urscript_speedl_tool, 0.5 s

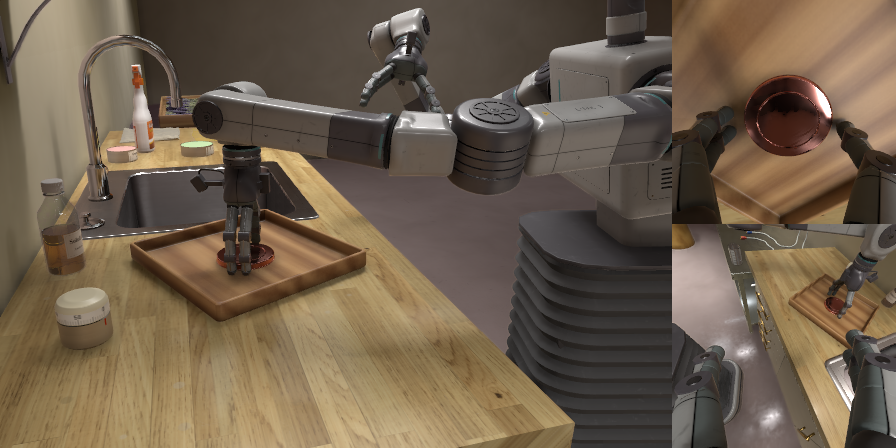R 131 146 1137, -17 61 -77, -98 -18 7, 126, tips 0 -75 146, 12 74 147, -12 74 147. L -148 350 850, 0 100 0, 7 0 100, 111, tips 0 67 145, 12 -61 147, -12 -61 147. Camera 376, 0 34 94, 100 0 0

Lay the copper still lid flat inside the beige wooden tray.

speedl(in_tool([-0.001, 0.000, 0.000, 0.00, 0.00, 0.00]), a=5) # right
rq_move(0) # right
set_thumb([0.000, 0.000, 0.000]) # right
set_index([0.000, 0.000, 0.000]) # right
set_middle([0.000, 0.000, 0.000]) # right
speedl(in_tool([-0.015, -0.001, -0.099, -0.01, 0.28, 0.01]), a=5) # left
rq_move(0) # left
set_thumb([0.000, 0.007, 0.000]) # left
set_index([0.000, -0.011, 0.001]) # left
set_middle([0.000, -0.010, 0.001]) # left
